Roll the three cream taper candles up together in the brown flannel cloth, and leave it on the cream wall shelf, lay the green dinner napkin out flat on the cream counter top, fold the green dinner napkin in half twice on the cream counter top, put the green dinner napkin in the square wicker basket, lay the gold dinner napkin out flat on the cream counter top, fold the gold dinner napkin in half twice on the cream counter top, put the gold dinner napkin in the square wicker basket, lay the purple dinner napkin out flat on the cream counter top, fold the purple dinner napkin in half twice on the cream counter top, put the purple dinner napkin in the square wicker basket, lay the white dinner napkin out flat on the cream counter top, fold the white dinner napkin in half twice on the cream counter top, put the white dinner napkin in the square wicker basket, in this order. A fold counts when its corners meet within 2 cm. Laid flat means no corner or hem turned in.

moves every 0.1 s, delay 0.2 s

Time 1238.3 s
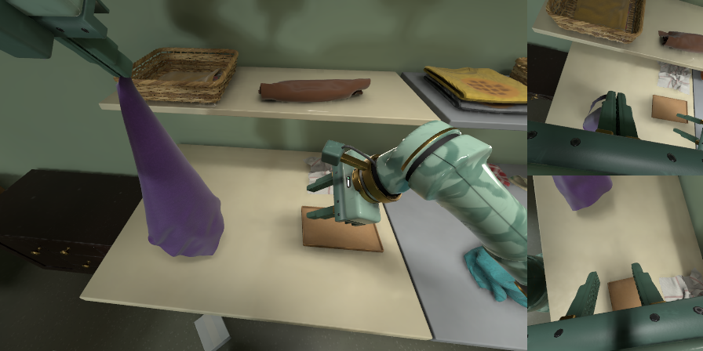C546 R521588314454582535511466593046e602582272 L452527320508576564599500488002e381512285 E506546

hold
hold
hold
hold
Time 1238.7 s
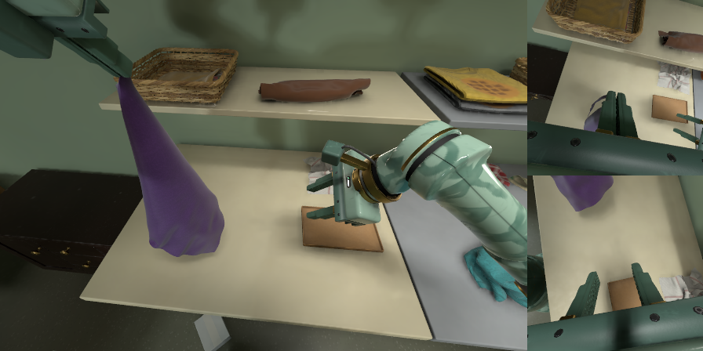C546 R521588314454582535511466593046e602582272 L452527320508576564599500488002e381512285 E506546

hold
hold
hold
hold
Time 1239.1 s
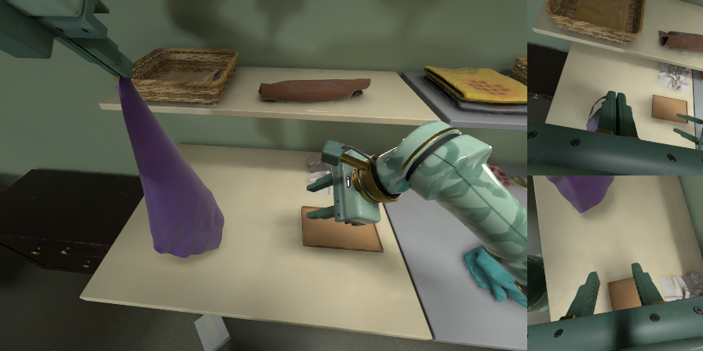C546 R521588314454582535511466593046e602582272 L452527320508576564599500488002e381512285 E506546

hold
hold
hold
hold
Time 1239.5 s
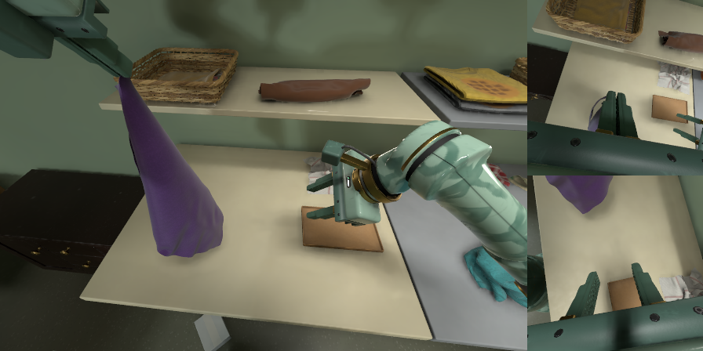C546 R521588314454582535511466593046e602582272 L452527320508576564599500488002e381512285 E506546

L500500499500503502500
R499500499500500501500 L500500499500506505500
R498501499 L500499500500507506500e502504505
R497501500499500501500 L500499500500508506500
R496501500 L500500500500510507500
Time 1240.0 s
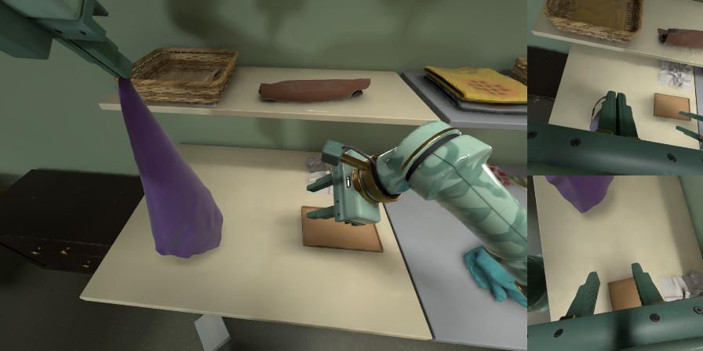C546 R520588314454581535511466593046e602582272 L452527320508577564599503484002e381512286 E506546

R495501500499499501500 L500500500500510508500
R494502499 L501500500500511508500
R494502499499500501500 L501499500500512509500
R493502500499500502500 L500499501500512509500
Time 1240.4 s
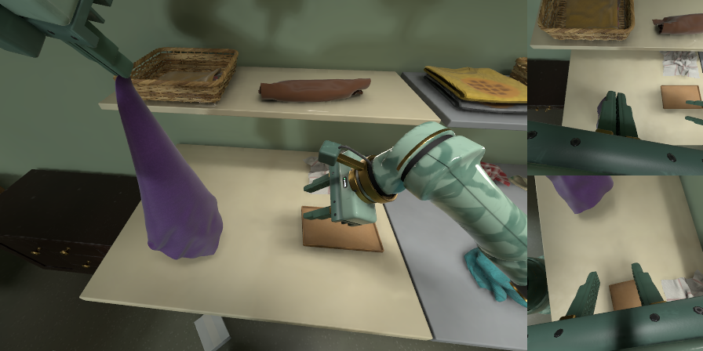C546 R519589314452581534511467594046e601583272 L452527320508578563595513471002e382514287 E506546

R493502500 L500500501499513509500
R493502500499499501500 L500500501499514510500
R493502500 L500499500500513510500
R493502500499500501500 L501499500500513510500
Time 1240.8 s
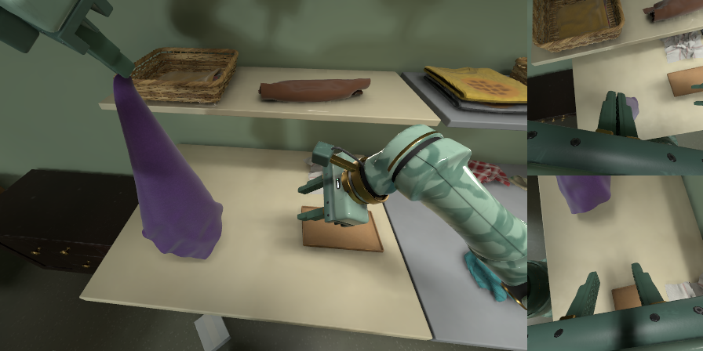C546 R516590315451581532511469594046e599585273 L452527321510579560585525454002e383515289 E506546

R493502500499500502500 L501500501500514511500e501499501
R493502500 L500500501500514511500
R493502500499500501500 L500499501500514510500e500498499
R493502500499500501500 L500499501500514510500
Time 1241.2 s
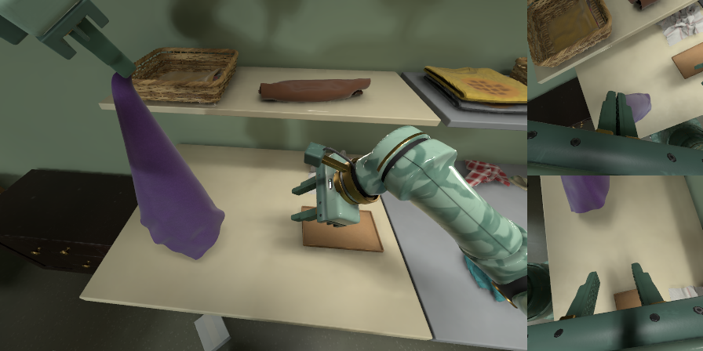C546 R513591315449580531511471595046e597586274 L453527321509581558569537437002e384516290 E506546

R494502500499499501500 L500499501500514510500e500499500
R495502500499499501500 L500500500500513510500
R495501499499500501500 L500500500500513510500e500496498
R496501499499500501500 L500500500500513509500
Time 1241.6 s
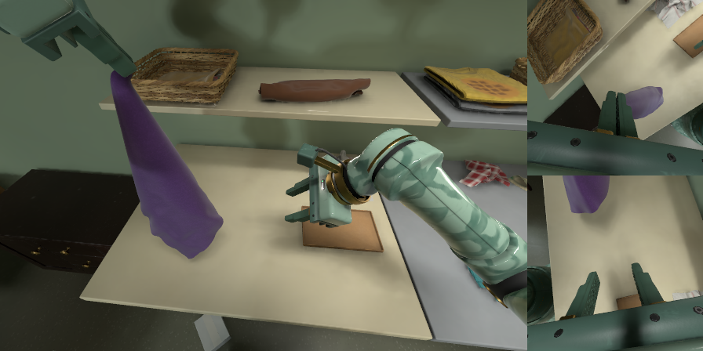C546 R510592315448580529511472595046e594587275 L453527322509582556547546425002e384515290 E506546

R496501500 L500499500500512508500e500497498
R497500500500500501500 L500499501500511508500
R499500500500500501500 L500499501500511508500
L500500500500510508500
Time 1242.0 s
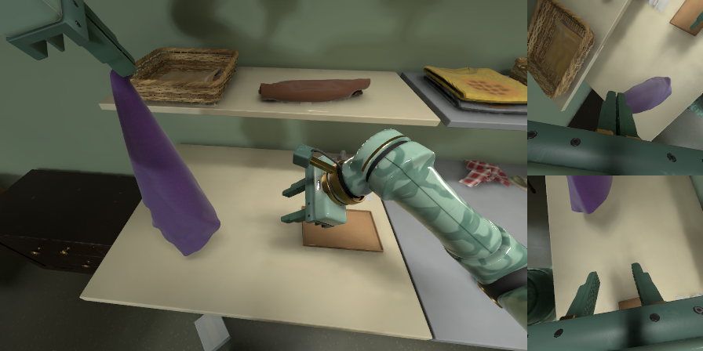C546 R508593315446580528511474596046e593588275 L453527322508583554526551418002e384514290 E506546

L500500499500509507500
R500499499 L500499499500508506500
L500499500500507505500
hold
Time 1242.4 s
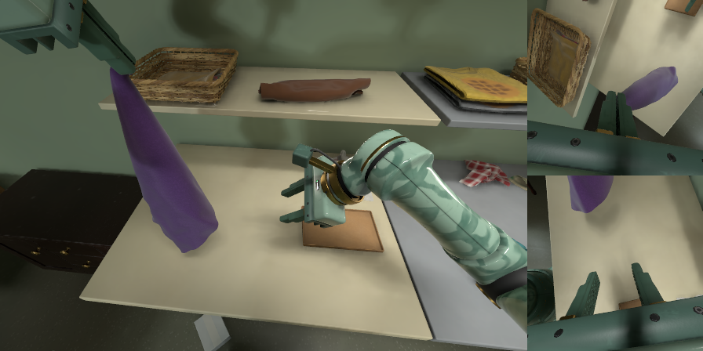C546 R508593315446579528511474596046e593588275 L453527322507584553507553415002e385514291 E506546

L500500499500501501500
hold
hold
hold
